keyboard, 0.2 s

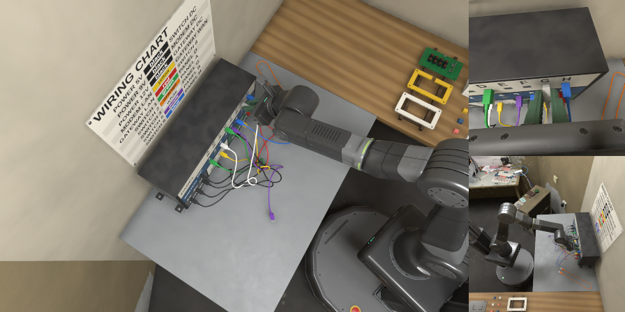R 36 917 448, -54 76 35, 53 -2 85, 12. Base. Camera 1878, -1 95 30, 100 1 0

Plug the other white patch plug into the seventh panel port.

> a4 w3 x12
